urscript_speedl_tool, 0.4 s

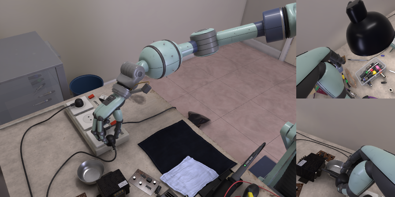R -115 603 530, 4 94 -33, -83 -15 -54, 24, tips 15 26 124, 24 64 125, 6 65 125, -10 42 56. L 511 412 33, 1 100 0, 79 0 61, 96, tips 15 12 123, 21 -106 124, 4 -106 125, -13 -107 122. Camera 704, 1 64 77, 100 -1 0

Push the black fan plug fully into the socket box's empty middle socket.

speedl(in_tool([-0.066, 0.008, -0.062, -0.20, -0.08, 0.66]), a=5) # right
rq_move(230) # right
set_thumb([0.000, 0.000, 0.000]) # right
set_index([0.000, 0.000, 0.000]) # right
set_middle([0.000, 0.000, 0.000]) # right
set_ring([0.000, 0.000, 0.000]) # right
speedl(in_tool([0.000, 0.000, 0.000, 0.00, 0.00, 0.00]), a=5) # left
rq_move(0) # left
set_thumb([0.000, 0.000, 0.000]) # left
set_index([0.000, 0.000, 0.000]) # left
set_middle([0.000, 0.000, 0.000]) # left
set_ring([0.000, 0.000, 0.000]) # left
